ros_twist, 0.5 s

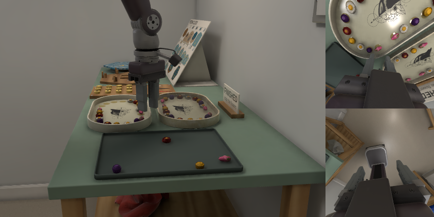R 333 -106 234, 0 0 -100, 0 -100 0, 94. L 278 565 56, 0 1 -100, 27 96 1, 32. Base. Camera 708 -193 304, -43 86 -28, 89 45 -1

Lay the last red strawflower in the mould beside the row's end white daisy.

right_twist: {linear: {x: 0.001, y: 0.000, z: 0.000}, angular: {x: 0.00, y: 0.00, z: 0.00}}
right_gripper: {position: 0.094}
left_twist: {linear: {x: 0.153, y: -0.148, z: -0.004}, angular: {x: -0.01, y: -0.01, z: -0.24}}
left_gripper: {position: 0.032}
cmd_vel: {linear: {x: 0.000, y: 0.000}, angular: {z: 0.000}}
